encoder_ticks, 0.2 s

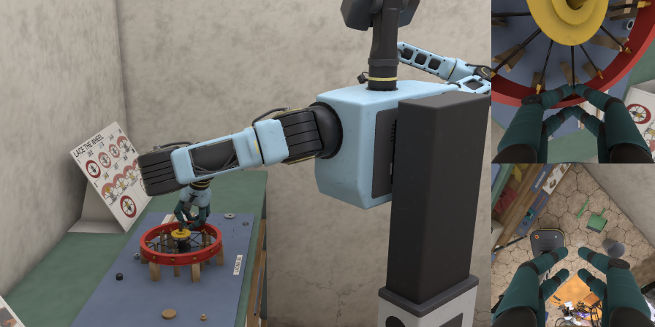R joints 112 88 -85 127 -72 111 -48, 332 -341 333, 0 0 -100, 1 -100 0, 13, tips 19 -14 131, 19 15 131, -19 15 131, -19 -14 131. L joints 66 57 -85 109 -126 71 99, 509 239 87, 34 5 -94, 70 66 29, 0, tips 19 9 130, 19 -7 129, -19 -6 129, -19 5 129. Torso joints 754. Base. Camera -688 904 683, 77 -56 -30, -59 -81 -2
3323,3051,1079,3494,1224,3307,1501,13,19,-14,131,19,15,131,-19,15,131,-19,-14,131,2800,2695,1084,3284,616,2852,3173,0,19,9,130,19,-7,129,-19,-6,129,-19,5,129,754,0,0,2048

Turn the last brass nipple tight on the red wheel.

3324,3050,1079,3494,1225,3307,1501,13,19,-14,131,19,14,131,-19,14,130,-19,-14,131,2788,2700,1151,3144,896,2822,3053,0,19,-4,124,19,10,120,-19,11,120,-19,-11,120,754,0,0,2048
